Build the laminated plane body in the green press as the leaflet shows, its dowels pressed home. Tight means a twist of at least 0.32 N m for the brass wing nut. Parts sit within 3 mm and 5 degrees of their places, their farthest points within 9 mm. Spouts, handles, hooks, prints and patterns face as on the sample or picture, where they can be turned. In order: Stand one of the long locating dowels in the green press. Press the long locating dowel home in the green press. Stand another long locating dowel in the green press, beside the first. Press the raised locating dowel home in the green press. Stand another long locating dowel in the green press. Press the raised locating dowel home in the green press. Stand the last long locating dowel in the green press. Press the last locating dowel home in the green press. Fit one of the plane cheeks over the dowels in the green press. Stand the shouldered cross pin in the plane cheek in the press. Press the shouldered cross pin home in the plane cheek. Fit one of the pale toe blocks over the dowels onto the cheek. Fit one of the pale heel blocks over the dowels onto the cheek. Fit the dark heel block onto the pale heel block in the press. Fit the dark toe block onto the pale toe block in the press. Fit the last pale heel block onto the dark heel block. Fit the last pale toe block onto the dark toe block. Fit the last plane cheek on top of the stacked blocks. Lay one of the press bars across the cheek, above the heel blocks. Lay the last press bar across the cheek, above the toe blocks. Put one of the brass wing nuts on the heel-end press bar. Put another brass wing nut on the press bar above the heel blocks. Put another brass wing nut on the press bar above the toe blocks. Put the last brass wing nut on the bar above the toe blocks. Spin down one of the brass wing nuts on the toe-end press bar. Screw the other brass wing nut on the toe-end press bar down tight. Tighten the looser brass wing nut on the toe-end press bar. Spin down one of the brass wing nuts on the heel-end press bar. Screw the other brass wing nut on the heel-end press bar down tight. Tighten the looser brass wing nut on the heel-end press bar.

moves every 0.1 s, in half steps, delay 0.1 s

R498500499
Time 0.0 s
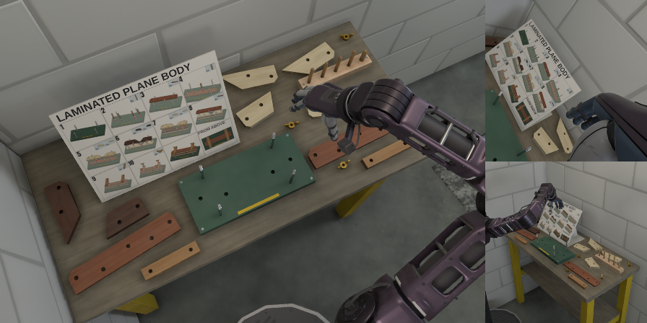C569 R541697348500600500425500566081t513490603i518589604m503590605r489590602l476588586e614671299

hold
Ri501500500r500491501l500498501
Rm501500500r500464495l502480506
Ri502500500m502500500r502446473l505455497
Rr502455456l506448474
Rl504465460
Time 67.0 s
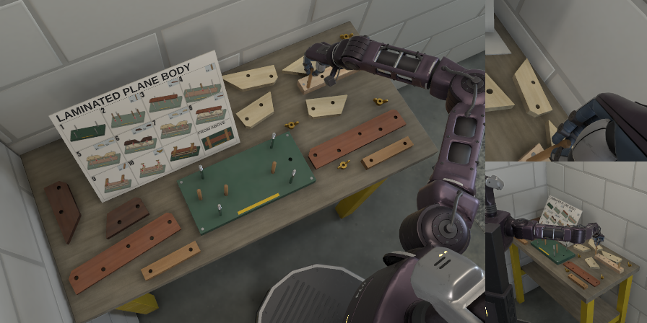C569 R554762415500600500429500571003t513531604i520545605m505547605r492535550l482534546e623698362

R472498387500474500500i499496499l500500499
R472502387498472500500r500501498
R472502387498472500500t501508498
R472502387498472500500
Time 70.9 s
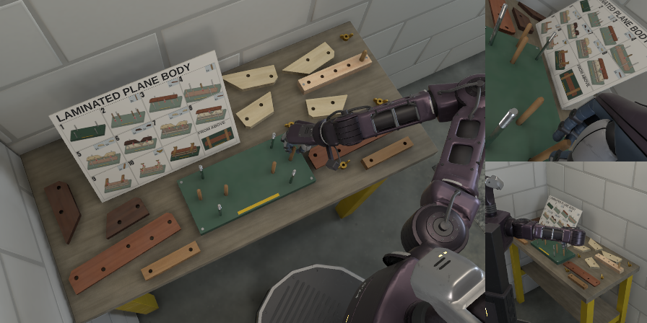C569 R541768362497600501406496533012t513527605i521550606m505552605r492536548l481533545e626699361

Rt500501500m500499500r500499502
Ri500499500r500500502
Rr500500502l500500502
hold
Rr500500502
Rr500500502
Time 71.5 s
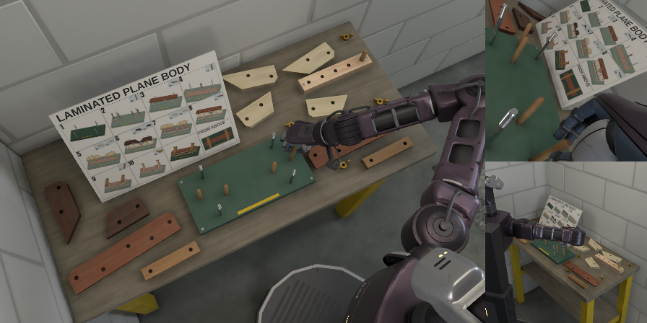C569 R541768362497600501406497533013t513527605i520552606m505552605r492534554l482532549e626699361

R500490498
R500476498
R500466498
R500464498
R504474499503500503500
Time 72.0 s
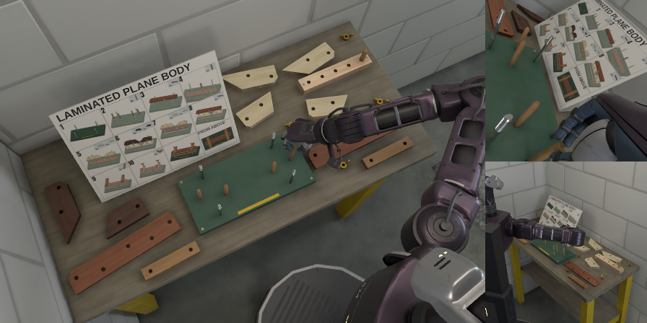C569 R541764362497600501406497533013t513527605i520552606m505552605r492534555l482532550e628699360

R513490501504500509500
R519502502505500511500
R518504500503500512500
R510508500502500510500
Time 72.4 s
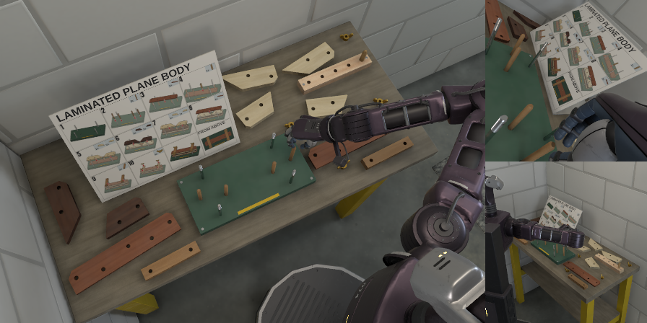C569 R543761363492600503406491533013t513527605i520552606m505552605r492534555l482532550e632698357

R504516499
R498524500
R496528501
R499534502i500501500
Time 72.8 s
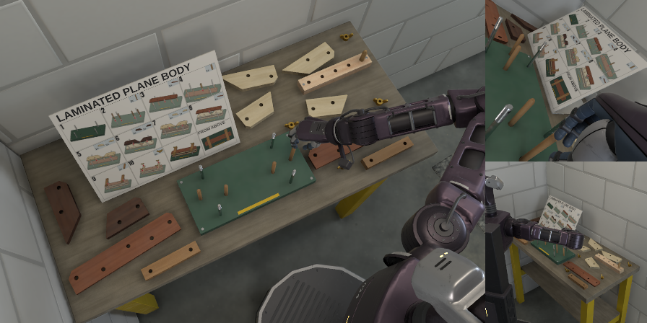C569 R544764363487599504406486532013t513527605i520551606m505552605r492534555l482532550e634698356

R500534502
R502534501
Ri501503501
Ri501505502
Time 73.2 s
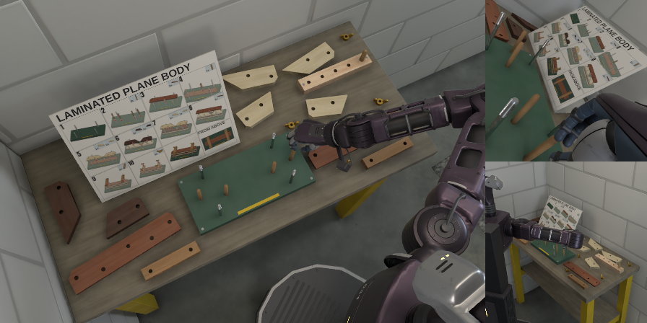C569 R544767363485599504407485532011t513527605i519549604m505552605r492534555l482532550e632699357

hold
Ri501507503
Ri501508503
R502510501i501509504
R500494502i502510504
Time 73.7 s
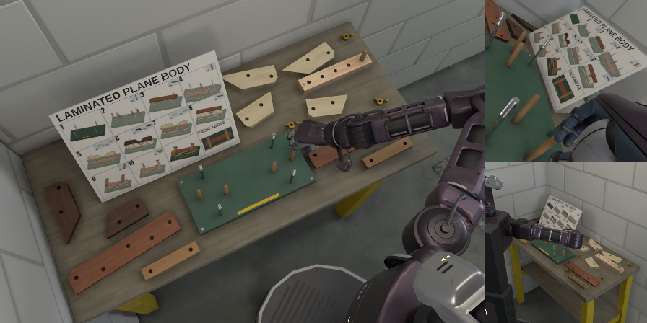C569 R544767363485599504407485532011t513527605i519549603m505552605r492534555l482532550e632699357

R498484500
R496478499
Ri499497499
R499492496i499495499
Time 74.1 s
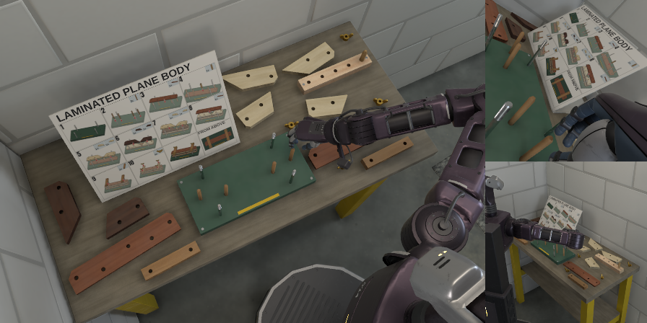C569 R544764364487599504406487533016t513527605i521558607m505552605r492534555l482532550e634698357

Ri499495499
Ri500497499
hold
Rt500499500i500501500
Rt500491501i500511502m500506501r500499504l501500501
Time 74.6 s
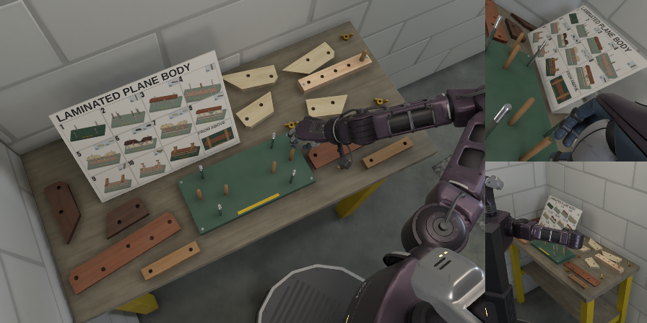C569 R544764363487599504406487532013t513527605i520552606m505552605r492534555l482532550e634698356

Rt500478502i499524502m500518503r499501521l502497510
Rt500468499i499531499m499530501r497522542l499509533
Rt500471497i497527497m498530499r497545543l495535540
Rm498521497r498555526l493555526
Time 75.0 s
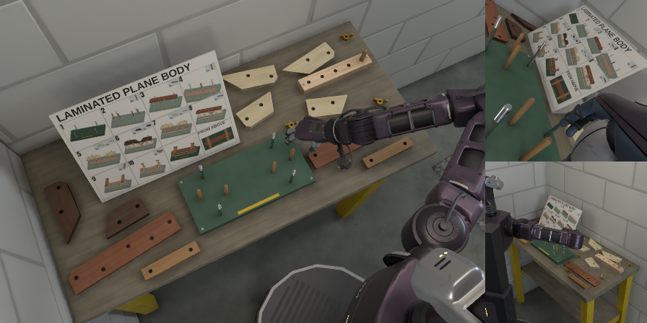C569 R544764363487599504406487532061t513503606i520578607m505574608r491540587l483532571e634698356

Rm499511498r500534508l495548506
Rr501516499l498527494
Rr501507499
Rr500506499l500503498
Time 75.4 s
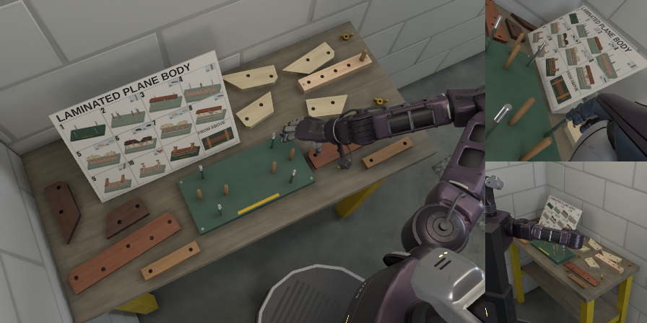C569 R544764363487599504406487532081t513490603i517587605m504590605r490585603l476586587e634698356

R505502505500504500500i500501500m500499500r500503499l500502499
R514506517500508498500
R527510535499514496500t500501501m500498500r500499500l500501499
R539514553497522497500
